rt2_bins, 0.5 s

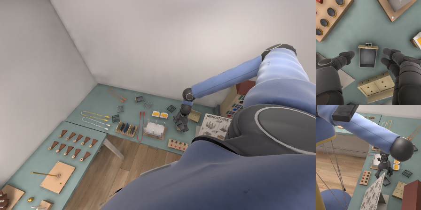R 421 -431 54, 0 0 -100, 100 -1 0, 76, tips 0 -50 177, 15 48 178, -15 48 178. Base. Camera 120 -46 936, 53 -29 -79, -49 -87 0

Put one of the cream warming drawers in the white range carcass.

0 128 129 124 128 128 126 128 128 128 128 128 128 128 128 128 128 128 128 128
